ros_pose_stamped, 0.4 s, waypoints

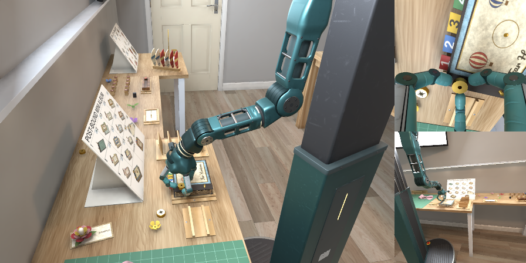R 188 322 28, 0 -1 -100, -57 -82 1, 32, tips 0 -24 136, 21 12 136, -21 12 137. Base. Camera -493 643 709, 75 -42 -52, -48 -88 1
pose: {position: {x: 0.1883, y: 0.3216, z: 0.0280}, orientation: {x: 0.954, y: -0.300, z: 0.001, w: 0.004}}
gripper: {position: 0.0318}
thumb: {thumb_x: 0.0000, thumb_y: -0.0239, thumb_z: 0.1359}
index: {index_x: 0.0210, index_y: 0.0121, index_z: 0.1361}
middle: {middle_x: -0.0212, middle_y: 0.0123, middle_z: 0.1368}
base: {forward: 0.0000, left: 0.0000, turn_left: 0.000}

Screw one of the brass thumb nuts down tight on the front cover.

pose: {position: {x: 0.1890, y: 0.3220, z: 0.0278}, orientation: {x: 0.966, y: -0.258, z: 0.001, w: 0.001}}
gripper: {position: 0.0292}
thumb: {thumb_x: 0.0000, thumb_y: -0.0214, thumb_z: 0.1364}
index: {index_x: 0.0189, index_y: 0.0113, index_z: 0.1366}
middle: {middle_x: -0.0188, middle_y: 0.0105, middle_z: 0.1368}
